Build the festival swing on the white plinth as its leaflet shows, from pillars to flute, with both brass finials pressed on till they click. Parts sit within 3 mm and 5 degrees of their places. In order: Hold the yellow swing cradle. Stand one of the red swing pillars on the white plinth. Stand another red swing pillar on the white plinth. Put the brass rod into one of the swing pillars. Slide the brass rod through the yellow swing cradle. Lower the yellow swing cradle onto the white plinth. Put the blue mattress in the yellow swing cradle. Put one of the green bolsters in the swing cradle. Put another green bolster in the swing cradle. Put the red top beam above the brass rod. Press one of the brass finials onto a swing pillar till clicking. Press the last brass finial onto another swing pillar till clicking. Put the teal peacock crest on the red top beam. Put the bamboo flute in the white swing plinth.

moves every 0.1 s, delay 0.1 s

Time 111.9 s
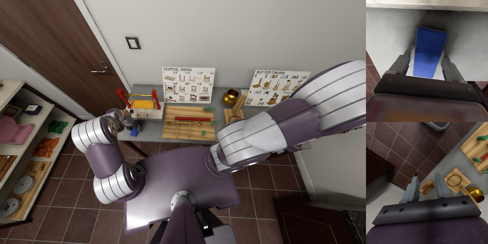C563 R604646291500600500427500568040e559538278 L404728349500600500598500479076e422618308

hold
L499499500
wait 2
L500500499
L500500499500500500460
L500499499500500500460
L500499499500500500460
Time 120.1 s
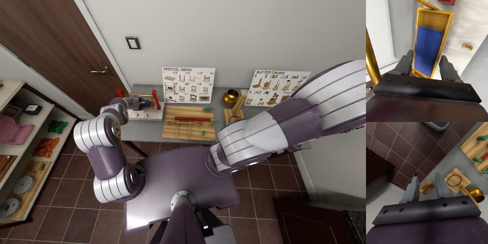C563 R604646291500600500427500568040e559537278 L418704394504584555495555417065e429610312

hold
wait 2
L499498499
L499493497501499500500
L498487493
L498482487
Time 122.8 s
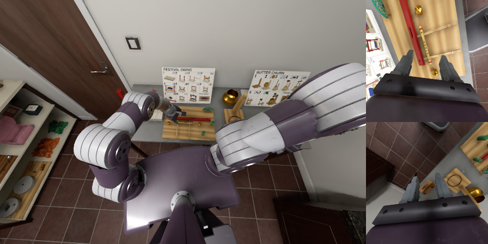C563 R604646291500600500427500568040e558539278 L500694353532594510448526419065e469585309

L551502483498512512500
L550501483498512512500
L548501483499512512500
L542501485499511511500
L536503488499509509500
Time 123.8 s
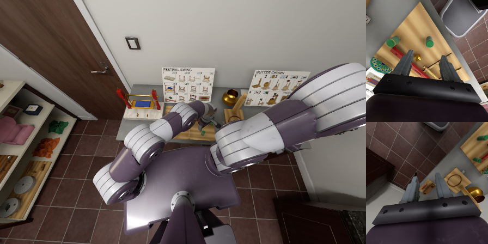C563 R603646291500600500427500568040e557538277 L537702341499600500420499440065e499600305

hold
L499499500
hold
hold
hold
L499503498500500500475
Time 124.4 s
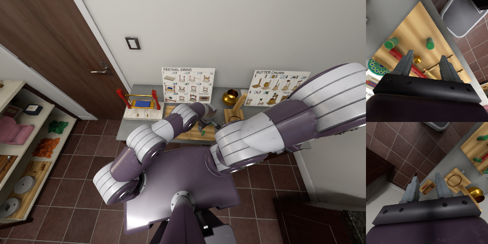C563 R604646291500600500427500568040e558538277 L537704342500600500420500440065e499601305

L498508496
L498514494
Re501499500 L497518494e499516497
L498520496500501499500
L499518498
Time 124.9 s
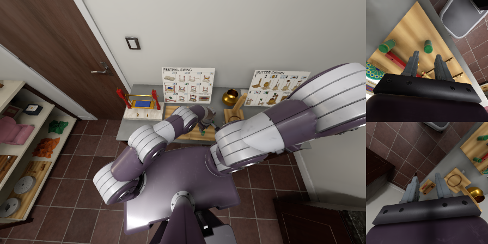C563 R604646291500600500427500568040e558538277 L536709340499600500420500440040e500605304

L499514499
L499510499
L499505500
hold
hold
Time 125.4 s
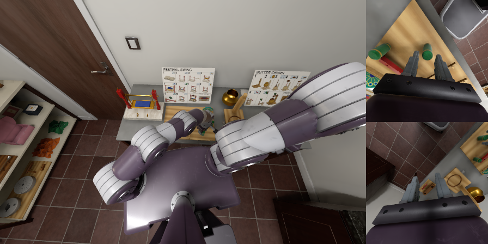C563 R604646291500600500427500568040e558538277 L536716339500600500419500441040e500611305

L499499499
L499499499500500500460
hold
hold
hold
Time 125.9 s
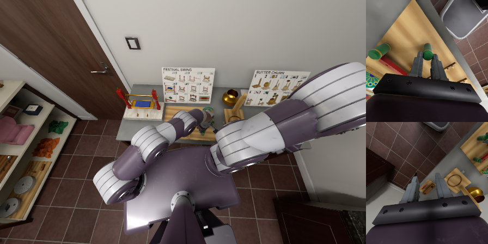C563 R604646291500600500427500568040e558538277 L536716339500600500419500441023e500611305

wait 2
L499494499
L499487499
L499478499
L500472500
L500474500
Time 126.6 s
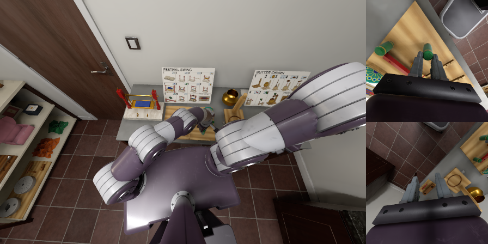C563 R604646291500600500427500568040e558538277 L536710339501600500419501441023e499607304

L499482499
L499491499
hold
hold
B499500500
B491503500
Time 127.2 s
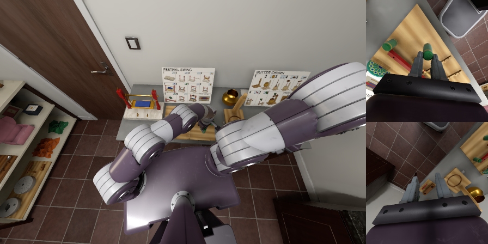C563 R604646291500600500427500568040e558538277 L536704339500600500419500441023e499600304

B477507499
B463512498
B453515498
B450516498
B453514498
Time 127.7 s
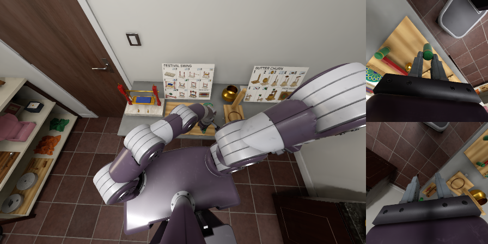C563 R603646290500600500427500568040e557538273 L536704338500600500419500441023e499600300

B464511499
B480506499
hold
hold
hold
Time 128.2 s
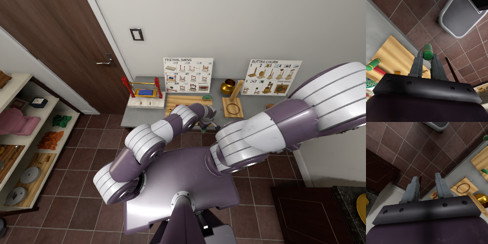C562 R604646293500600500427500568040e558538280 L536703341500600500420500441023e499601307

hold
hold
hold
hold
hold
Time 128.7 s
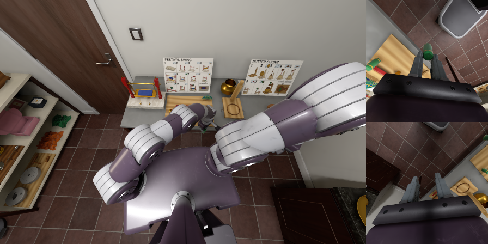C563 R604646291500600500427500568040e558538278 L536703340500600500419500441023e499600304

hold
R499502500 L499502500
R499508499e501509500 L499508499e500510500
R499516498e501518500 L499517498e500518500
R498523499e502523500 L499524499e501524500
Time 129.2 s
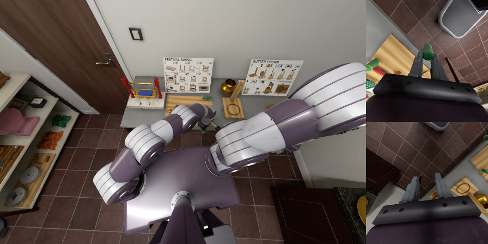C563 R604647291500600500427500568040e559539278 L536704339500600500419500441023e499601304

R499525500e504523501 L499525500e501525500
R499524500e503523501 L499523500e500524500
R499521499e501523500 L499521499e500523500
R499517499e498521499 L499517499e500519499
R499509499e496516499 L499510499e500513499
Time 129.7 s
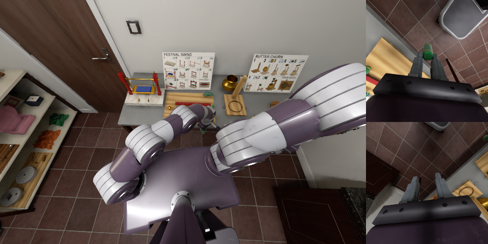C563 R604648291500600500427500568040e559540278 L536705339500600500419500441023e499602304

hold
hold
R499500499
hold
hold
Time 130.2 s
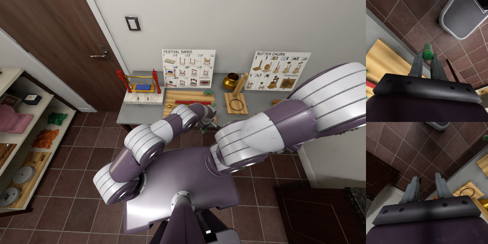C563 R604646291500600500427500568040e558538277 L536704339500600500419500441023e499600304

L496498500501500499500
L490495502503501499500
L480488505506502498500
L470483508509503496500
L461478511512505495500
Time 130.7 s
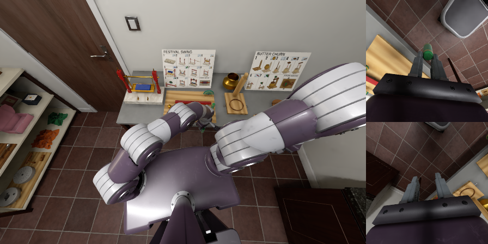C563 R604646291500600500427500568040e558538277 L532702340502600504419504442023e496595303

L455475512513505495500
L452473513514505494500
L452473514514505494500
L453473513514505495500
L452473513515505495500
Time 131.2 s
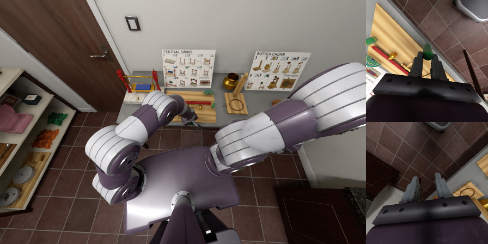C563 R604646291500600500427500568040e558538278 L508688348517594529416529455023e476574300

L452474514515505495500
L450474515515505496500
L449476517515504497500
L448480519515504499500
L447483520515504501500
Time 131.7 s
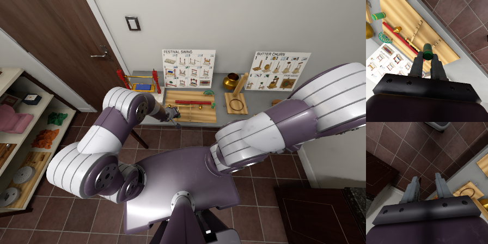C563 R604646291500600500427500568040e559538278 L484675355528582550415546473023e457567295

L447486522516503503500
Re500499500 L446490523516502505500e472510496
L446493524517501507500
L446496526517501509500
L446499526516500510500
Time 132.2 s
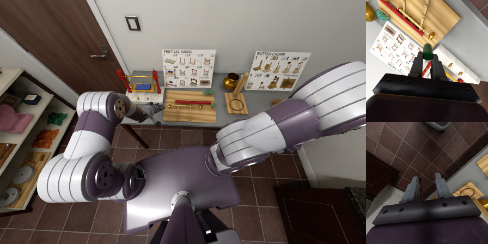C563 R604646291500600500427500568040e559538278 L457669366527567570411545491023e442571295

L446502527516499511500
L448503527516498512500
L448504527516498513500
L448503526516498513500
L448503526515498512500
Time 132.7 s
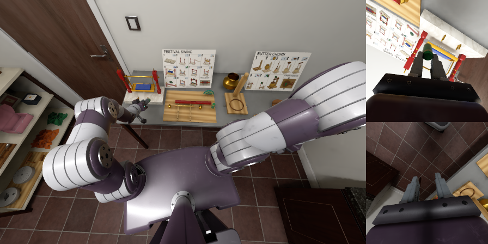C563 R604646291500600500427500568040e559538278 L431671381516549586404528502023e431585299

L448503526515498512500
L449503525515499512500
L450503524516499512500
L457505526514498511500
L467507530511498509500
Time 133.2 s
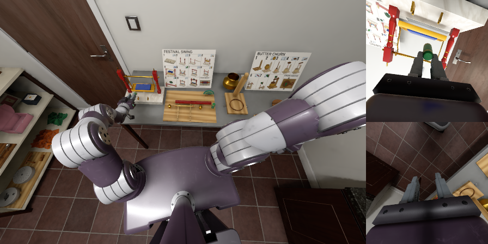C563 R604646291500600500427500568040e559538278 L406673395507526596400507506023e419604305

L480509533506499505500
L492510534503499502500
L499509528
L501507520
L501503511
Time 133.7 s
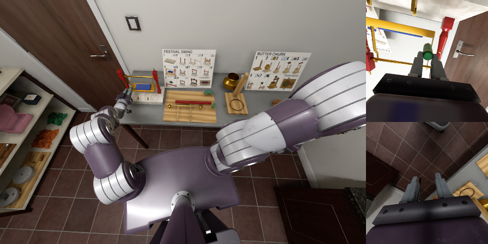C563 R604646291500600500427500568040e559538277 L399678411505518598400500505023e417619311

L501501504
hold
hold
L500499500
L501499505
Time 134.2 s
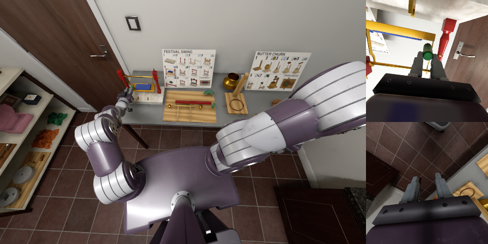C563 R604646291500600500427500568040e559538277 L399678413505518598400500505023e418620312

L502500511
L502501517499499501500
L503502519
L503504517
L502507512
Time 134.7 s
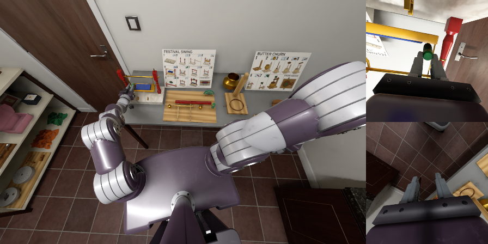C563 R604646291500600500427500568040e559538277 L400679421504519598400499504023e419623315

L501507507
L500506503
hold
hold
hold
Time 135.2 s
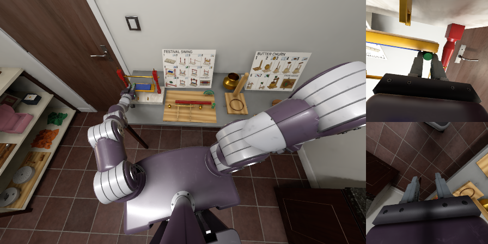C563 R604646291500600500427500568040e559538277 L401683424504519598400499504023e419630317

hold
L500499499500500500510
hold
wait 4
L500499498
L500498494
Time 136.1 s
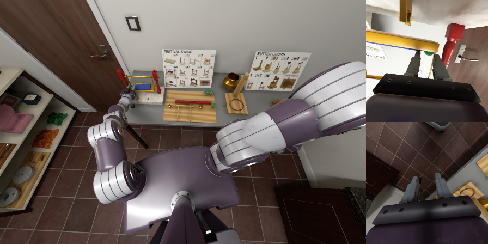C563 R604646291500600500427500568040e559538277 L401683424504519598400499504033e419629317

L500497488
L499495479
L499493474
L499494476
L499496482
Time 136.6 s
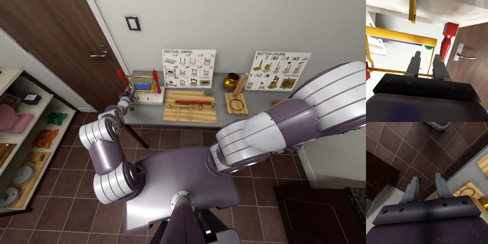C563 R604646291500600500427500568040e559538277 L400681415503519598400499503033e419623314

L499498490
hold
hold
L500499499
R499500500 L500498498
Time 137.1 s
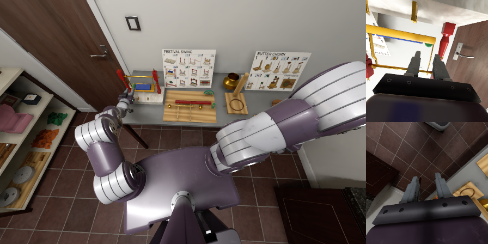C563 R604646291500600500427500568040e559538277 L400680412504519598400499504033e418620312

R497501504500499500500 L499497493498499500500
R495503511500498500500 L497495485496497500500
R491507522500495500500 L494490473493494500500
R486511532500493500500 L493487461489491500500
R482513540501492500500 L492484452487489500500
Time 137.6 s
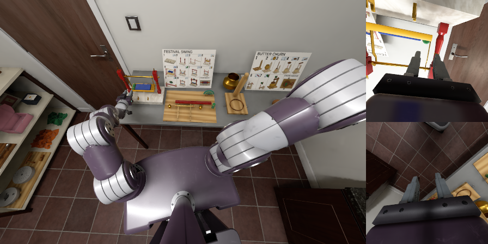C563 R600649300500600499422501563040e560539281 L398677401495529596400499495033e420606307

R480514544501491500500 L491483448486488500500
R479515547501490500500 L490483446485488500500
R479515547501490501500 L490483445485488500500
R479515547502490501500e503505516 L491483444485487500500e511453473
R479515547502490501500e499507513 L491484444485487500500e512456474
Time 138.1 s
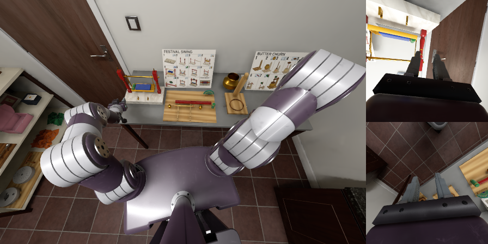C563 R589657324500600499413501549040e561544295 L393668373476552582403495474033e425580293

R480515548501490500500e497509513 L491483444485488500500e512459473
R479516548500491500500e497511514 L490483444485488500500e510460475
R479516549501490501500e496512515 L490483443485487500500e507459480
R479516548501490501500e497514514 L491485443486487498500e504460484
R480516549501490501500 L491486442486487497500
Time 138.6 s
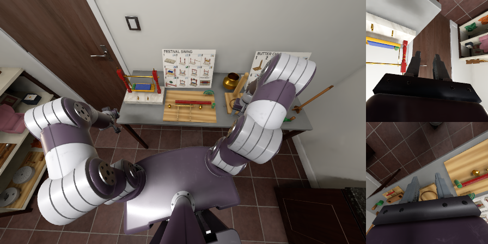C563 R580664347500600500406500535040e559553306 L389661347462569562410488458033e429563283

R479516549500490500500 L491487441487487496500
R479516548501490500500 L492488441488487494500
R480515547502491501500 L492489440489487493500
R480515547502491501500 L492490439490487492500
R481515546501491500500 L493491439491487491500
